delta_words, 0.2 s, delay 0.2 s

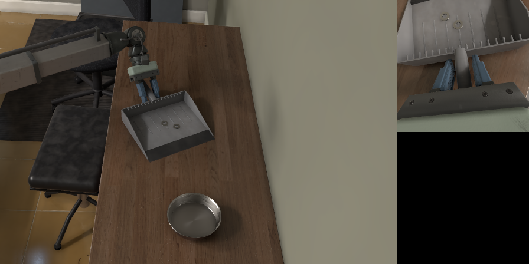R -72 1059 1243, 33 76 -56, -86 0 -50, 38. Camera 1093, 6 70 72, 100 -9 0

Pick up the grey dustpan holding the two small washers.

R left 1 tipaway 0 close 38
